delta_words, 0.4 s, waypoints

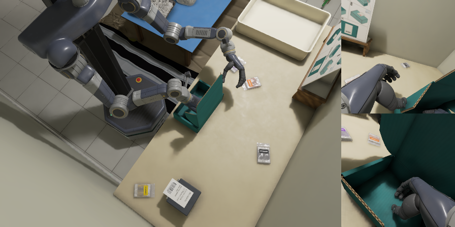R 60 1177 488, 0 100 9, 93 4 -37, 21, tips 15 29 124, 21 64 125, 4 65 124, -12 66 122, -28 68 109. L 218 1055 562, -36 50 -79, -91 0 42, 57, tips 14 -12 124, 21 -84 125, 4 -84 125, -12 -85 122, -28 -87 109. Base. Camera 1194, -7 93 36, 100 7 0

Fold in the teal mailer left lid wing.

R left 4 down 13 tipaway 1 tipleft 1 open 5t501500500i500501501m499507504r500501500l500500500 L left 40 near 50 tipaway 1 cw 3 tipright 2 open 6t502505500i500500501m500501500r500500500l500500500 B500500499
